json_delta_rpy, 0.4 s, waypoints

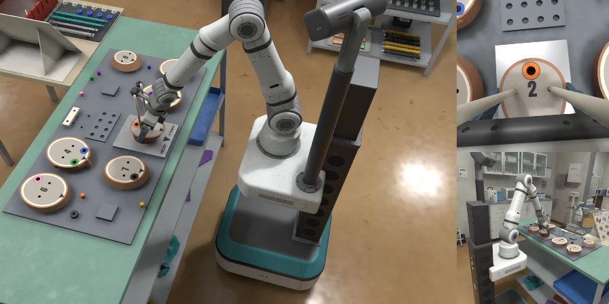R 531 113 74, 40 1 -92, 2 -100 0, 105. Base. Camera 4 1051 1293, 14 -59 -79, -96 -26 3

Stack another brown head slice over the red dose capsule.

{"arm": {"position": {"x": -0.1, "y": 0.0, "z": 0.8}, "rotation": {"roll": 0.0, "pitch": -0.6, "yaw": -0.5}, "grip": 1.00}}
